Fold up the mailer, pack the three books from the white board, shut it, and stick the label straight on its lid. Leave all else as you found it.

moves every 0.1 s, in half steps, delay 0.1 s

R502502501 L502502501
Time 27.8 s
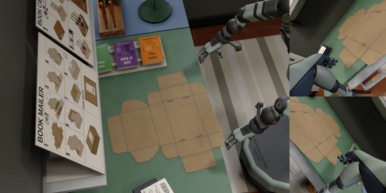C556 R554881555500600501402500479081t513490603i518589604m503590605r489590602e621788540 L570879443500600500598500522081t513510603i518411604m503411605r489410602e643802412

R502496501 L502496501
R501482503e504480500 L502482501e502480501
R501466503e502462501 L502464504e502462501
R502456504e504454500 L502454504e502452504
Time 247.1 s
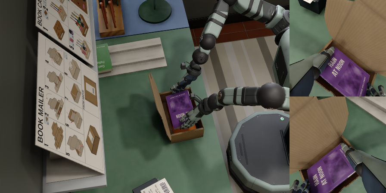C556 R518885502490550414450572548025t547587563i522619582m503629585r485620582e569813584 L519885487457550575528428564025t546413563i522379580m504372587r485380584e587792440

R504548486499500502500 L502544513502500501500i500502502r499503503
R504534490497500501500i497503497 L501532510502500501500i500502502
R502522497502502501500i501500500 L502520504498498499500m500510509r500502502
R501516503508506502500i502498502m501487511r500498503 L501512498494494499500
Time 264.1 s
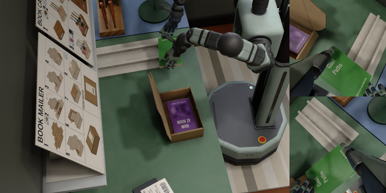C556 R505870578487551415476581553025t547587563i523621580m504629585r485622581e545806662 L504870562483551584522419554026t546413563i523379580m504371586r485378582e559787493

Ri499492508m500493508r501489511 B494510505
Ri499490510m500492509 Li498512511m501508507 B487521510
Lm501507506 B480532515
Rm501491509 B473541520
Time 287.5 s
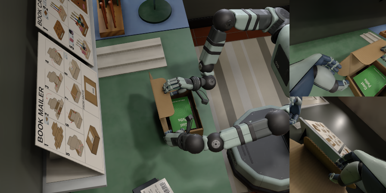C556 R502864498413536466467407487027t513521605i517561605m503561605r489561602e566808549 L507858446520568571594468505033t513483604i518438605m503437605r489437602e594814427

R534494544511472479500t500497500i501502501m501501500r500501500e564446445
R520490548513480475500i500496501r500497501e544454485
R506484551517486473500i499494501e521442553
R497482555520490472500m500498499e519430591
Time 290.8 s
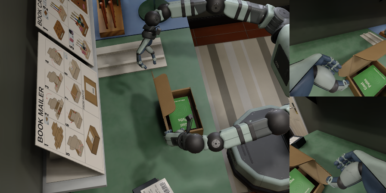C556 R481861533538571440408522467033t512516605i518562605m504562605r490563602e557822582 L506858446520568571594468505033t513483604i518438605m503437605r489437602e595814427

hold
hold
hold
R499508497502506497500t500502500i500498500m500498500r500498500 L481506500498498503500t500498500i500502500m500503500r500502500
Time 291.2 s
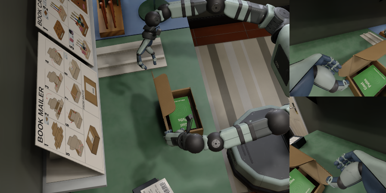C556 R482861532538571440408522467033t512516605i518562605m504562605r490563602e557822582 L507858446520568571594468505033t513483604i518438605m503437605r489437602e595814427

R495514492502512492500m500499500r500496500 L462514500498496508500t500497500i500501500m500501500r500504500
R502524482502508492500t501509498i500495499m500497499 L455524508498496508500t501486497i500507499m500504499
R510530476501502494500t500502500i500498500m500498500 L461530514499496506500t500498500i500502500m500502500
R516530477500498496500t500506499i500497499m500498499 L481532523499500502500t500492498i500504499m500504499
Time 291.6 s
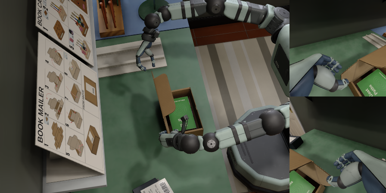C556 R481864530538570440408527472025t513521604i518558605m504560605r490560602e557822580 L498862447515570570596472508022t513476603i518442605m503440605r489440602e588822431

R517524480500496496500t500498501i500501501m500499501 L498532529501502498500t499505501i500499500m500501500
R519522481500496496500i500501500 L507528530502504497500i500499501
R515518483 L509524524502504497500i500498501m500499500
R511512490499498497500 L508516514
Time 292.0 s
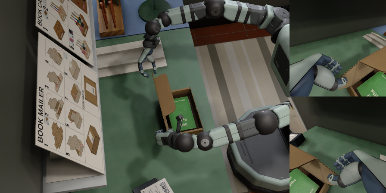C556 R483869526542569440409530471025t513521604i517559605m504559606r490559602e556823578 L497867451517569570595471506023t513477604i518442605m504442605r489441602e586824433

Rm500500499 L506506506
R506502501500500500500
R506500501
hold
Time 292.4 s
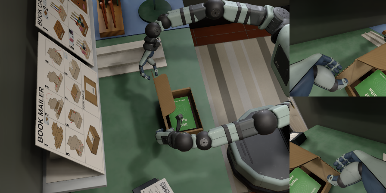C556 R484870525543568441410531470026t513520605i518559605m504559605r490559602e556824578 L497869453518569570595470505026t512479604i518441605m503441605r489441602e586824433

hold
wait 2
L506502501
hold
hold
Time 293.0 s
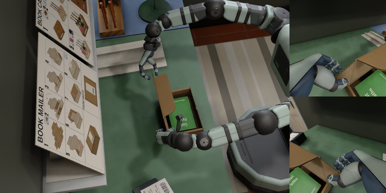C556 R484870525543568441410531470026t513520605i518559605m504559605r490559602e556824578 L497869453518569570595470505026t512479604i518441605m503441605r489441602e586824433

L504500500
hold
Rt500504500i500498500m500497500r500496500 Lt500497500i500504500m500503500r500504500
Rt500505500i500496500m500496500r500495500 Lt500496500i500505500m500504500r500505500
Rt500505500m500496500r500495500 Lt500496500i500505500r500505500
Rt500505500i500496500m500496500r500495500 Lt500496500i500506500m500504500r500505500
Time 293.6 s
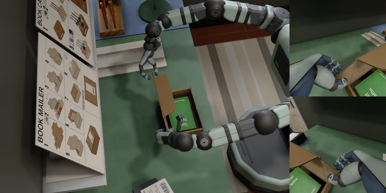C556 R484870525543568441410531470020t513524605i518556605m504556605r490555602e556824578 L497869453518569570595470505020t512477604i518445605m504444605r489445602e586824433

Rt500505500i500496500m500496500r500495500 Lt500497500i500506500m500504500r500505500
Rt499505500i500496500m500496500r500495500 Lt500497501i500506500m500504501r500505500
Rt499505500i500496500m500496500r500495500 Lt500497500i500506499m500504500r500505500
Rt500505500i500496500m500496500r500495500 Lt500496500i500506500m500505500r500505500
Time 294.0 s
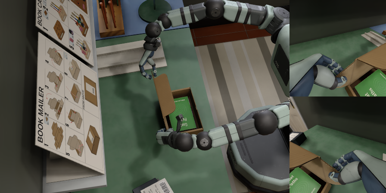C556 R484870525543568441410531470009t513529605i517552605m504551605r490550602e556824578 L497869453518569570595470505011t512473605i518452606m504449605r489450602e586824433

Rt500505500i500496500m500496500r500495500 Lt500494500i500505500m500505500r500505500
Rt500501499i500496500m500495500r500495500 Li500501500m500505500r500505500
Ri500496500m500495500r500498500 Lt500495500i500499499m500505500
Rt500500499i500495500m500495500r500500499 Lt500497499i499504499m500500499r500504500
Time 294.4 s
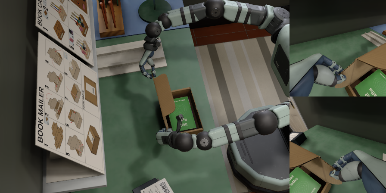C556 R484870525543568441410531470002t512531605i517547605m504546605r490545603e556824578 L497869453518569570595470505002t512469605i518455606m504455605r489456602e586824433

Ri500495500m500498500 Lt501492497i499508498m500501499r500502499
Rt501506498i500499499m500500499r500499499 Lt501486494i499511496m500502498r501503499
Rt501512496i500497497m500499498 Lt502485494r501503499
Rt502516494i499495497m500497498 Lt501485494i499510496m500503499
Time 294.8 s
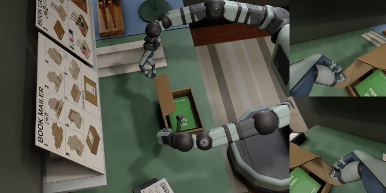C556 R484870525543568441410531470001t513531604i518544605m504544605r490544602e556824578 L497869453518569570595470505000t513468605i518457606m503456604r489458603e586824433

R511500497502506501500t501514495 L511498505497492501500
R525498497503522502500r500498499e523426481 L523498509497478501500
R536498499502532504500 L535496512496468502500
R540498499500536504500 L539498512498464503500e544420501
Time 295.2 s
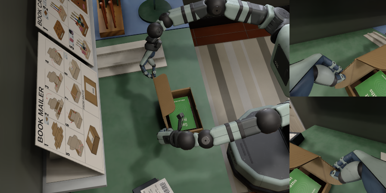C556 R485870525538569439408530477000t512533604i517544605m504544605r490544602e559816576 L498869453513570570595470513000t512468604i517457606m503457604r490458603e590817431

R537500497500536504500 L534500514498462503500e538430511
R534502498500536504500 L529500518500462504500e533440515
R535504493498538503500 L529500522501462506500
R537504490497536505500 L529502522501464506500t503485495i500508497r500504498
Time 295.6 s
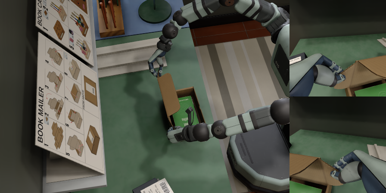C556 R492869526514570430404526507000t511533604i517544605m504545605r489545602e571795569 L505868454488571569587474542000t511468604i517458605m503456604r490457603e601799432

R536508487495536504500 L528504524503464507500
R534510486493536503500 L526508526503464507500
R533512485492536502500 L524510526505464508500
R531514484491536504500 L521512527507464507500i498510496r501502499
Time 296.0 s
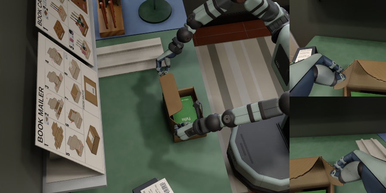C556 R498869525492568427408523532000t512533604i517545605m504544605r490543601e579788562 L510868457466569564574477563000t513468605i519457606m503457604r489459602e605793435

R531518484491534504500 L521514527507464507500
R529520483489534503500 L518516528507466507500
R529520480487534502500e529496445 L515516528508466510500
R527522479486534503500e526500446 L514518527510466511500m500501500r500501500
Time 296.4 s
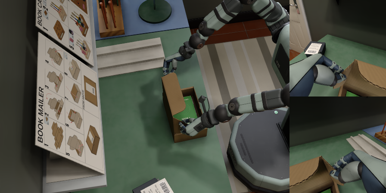C556 R502870524469562428419522554000t513533604i517545605m504545605r490543601e585785553 L514869461446563556556478580000t513469605i518457606m503457604r490459602e605790441

R525524478486534503500e517504461 L513520529511466509500
R524524477485532502500e507508474 L510520530513466510500
R522524476483532504500e500512474 L507520530514466511500
R523526474481530505500e496516472 L507522530513468513500
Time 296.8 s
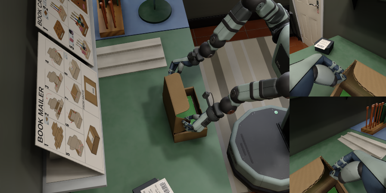C556 R506871522450554432432524569001t513532604i517545605m504546605r489544601e587786548 L517870464430555545539477589001t513470605i518457606m503456605r489458602e602789449

R529534480480520509500e485522479 L517530527511478516500
R540548489484506514500e466530491 L530542523508496521500
R544558497487492518500e448542501 L536554518505508522500
R539566498488484516500t501515495i500494498m500492497r500499500e439556504 L534562514505514519500
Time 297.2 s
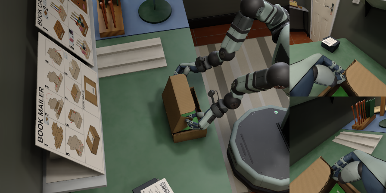C556 R513876521435540435440525576003t512530604i517545605m504548606r489545602e581793543 L522875467416541537529476593003t512471605i518456606m503454606r489457603e594794461

R533570499492482514500e434568509 L531568514502518515500i499510496m501505497
R528570501494480513500e435576510 L525566513501520514500
R523556498495482509500e455562505 L521552511499518509500
R517532496 L513528510500510504500
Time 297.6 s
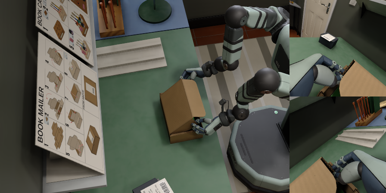C556 R518888522439530427429520567007t510528605i518546605m503549607r489545602e568809543 L528887468417531546542480589004t511472605i520455606m504454605r489458603e585806461

Rt505518494i500494497m500491495r501498499 Lt505481493i497511496r500501499
hold
hold
Rt505518494r500499500
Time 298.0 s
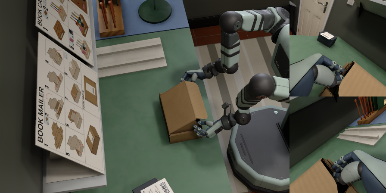C556 R519889522440529425427520566007t510528605i518547605m503549606r490544602e567810543 L529889468417530548544481588005t511472605i519455606m504454605r489458602e585807460

Rt502509498i499496499m501495498
R506504494t499500500i499500500m500500501r499500500
Rt500499500i500501500m500501500r500501500 Lt506481493r500500501
R504502498m500501500
R503500499t500500499i500501500m500502500r501502500
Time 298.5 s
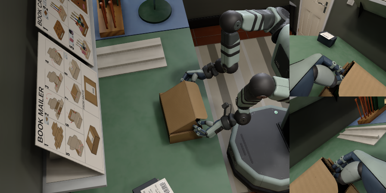C556 R519889522441529425427520565011t510526605i518549605m503550606r490545602e568810544 L529888468417530548544481588005t511472605i519455606m504454605r489458603e585807460

R502500501t500499500i500501500r500502500 Lr500501499
R513496510503498499500t500495500i500505500m500505500r500506500
R534486525509494501500t501493500i500510500m500508499r500510500
R538482537514492499500t502492500i500514500m500509499r500515500
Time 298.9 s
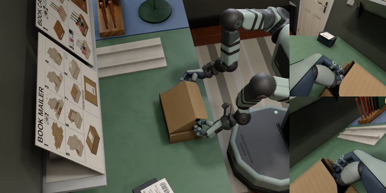C556 R520888523442531424426520564016t510524605i518552605m503553606r490549602e569807545 L529889468417530548544481588004t512472605i519456606m504454605r489458602e585807461

R520482540518492494500t502491499i499512500m500510499r500510500
R503484537519492493500t501490500i499510500m501510500r500513500
R499480532517490492500t500489500i499509500m501511500r500512500e531430602
R497476531522488490500t500490500i500509500m500510500r500512500e536440606 Lt506480493i498511496
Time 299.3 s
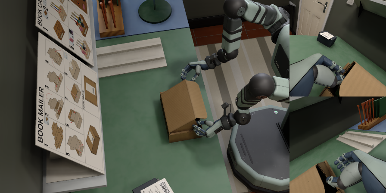C556 R524884532448542426424515563041t512513605i518566605m503566606r490565602e574794560 L529889469418530548544481588004t512471605i519456606m504454605r489458602e585807461

R495472527530484490500i500506500e544448597
R496474518533480492500e547456569
R497476505532478494500m500501500e545464534
R497478493531476496500e541468509
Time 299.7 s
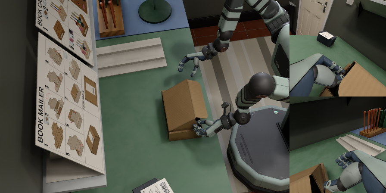C556 R523879537459560431417508556056t512505605i518574605m503574605r490574602e582785574 L529889469418530548544481588003t513471605i519456606m504455605r489458602e585807461

R498482487532476498500e535474496
R499484483532478498500e533478488
R499484478532478498500
R500484477531478500500
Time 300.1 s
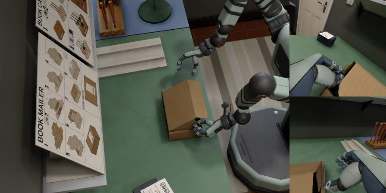C556 R523875534472576441409500542057t512505605i518574605m503574605r490574602e588781571 L529889469418530548544481588003t513471605i519456606m504455605r489458602e585807461

R500484474531476500500
R501486472529476499500
R501484472529478499500
R501484472529478499500
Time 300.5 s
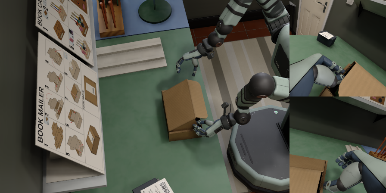C556 R522872529482588455403493525057t512505605i518574605m503574605r490574602e593778565 L529889469418530548544481588003t513471605i519456606m504455605r489458602e585807461

R501486472529476499500
R502486473532476498500
R502486473532476498500
R503488469529478499500
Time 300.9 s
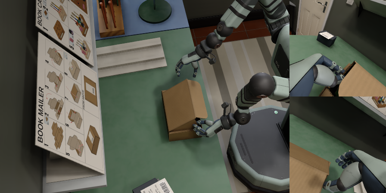C556 R523869524490596474401491506057t512505605i518574605m503574605r490574602e597777558 L529889469418530548544481588003t513471605i519456606m504455605r489458602e585807461

R503490464528478501500
R505496454528478501500e504506467
R510502442526480500500e490512475
R513512433517486499500e479518477
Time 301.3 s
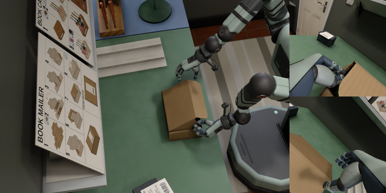C556 R523867516493600493401493487057t512505605i518574605m503574605r490574602e598779551 L529889469418530548544481588003t512471605i519456606m504455605r489458602e585807461

R515524430e470522477
R512532446e467524482
R510538469498502503500e469522490
R506538487e476518493
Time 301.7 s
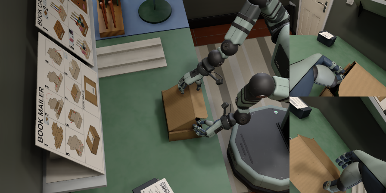C556 R525872503494600499402494483057t512505605i518574605m503574605r490574602e591784547 L529889469418530548544481588003t512471605i519457606m504455605r489458602e585807461

R504538498499500506500e483514490
R502524501e493508493
R503510502e498502499
Re502498501
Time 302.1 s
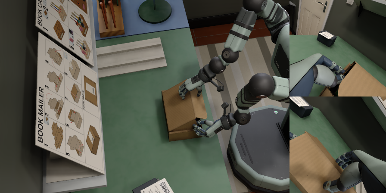C556 R525878502491600498402490483056t512505605i518574605m503574605r490574602e589786545 L529889469418530548544481588003t512471605i519457606m504455605r489458602e585807461

Rt501500500
Lt505484495i498508497m500504499
L504502505t502494498i499503499m500501499r500501500
Lt500501500i500499500m500499500r500499500
hold
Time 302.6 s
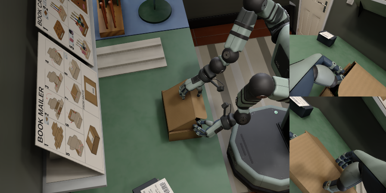C556 R525878502491600498402491483056t513505605i518574605m503574605r490574602e589786545 L529889469418530548544481588004t512472605i518456606m504455605r489458602e585807461

Lr500498500
Rt500501500 Lt501500500i500498501m500498500r500498500
Lt501502499i500496500m500497500r500497500
Lt501505499i500491500m500493500r500493500
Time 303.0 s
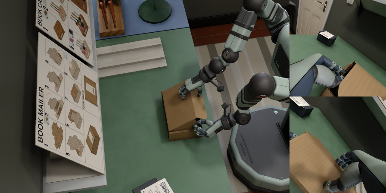C556 R525878502491600498402491483056t513505605i518574605m503574605r490574602e589786545 L529889469418530549545480587007t512474606i519455606m504453605r489456602e585806461

Lt500507499i500485498m500490500r500489500
Lt500508500i499485496m500488501r501491499
Lt500509500i499486498m499489501r501490500
Lt500509500i499494501r500491500
